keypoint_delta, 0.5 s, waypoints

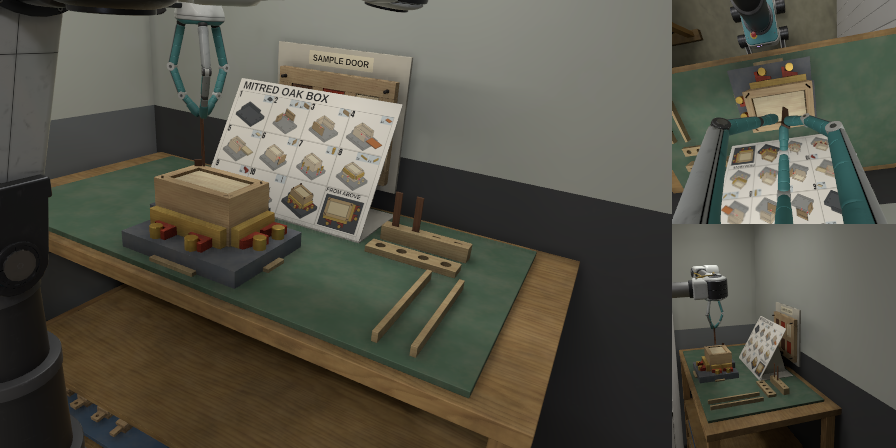R -225 189 932, 0 100 0, -37 1 93, 8, tips 0 -17 199, 6 3 200, -6 3 200. Base. Camera 456, 3 39 92, 100 -8 0

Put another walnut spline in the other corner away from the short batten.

R426517496496501508505500495t500500500i492499497m508499497 B500500500
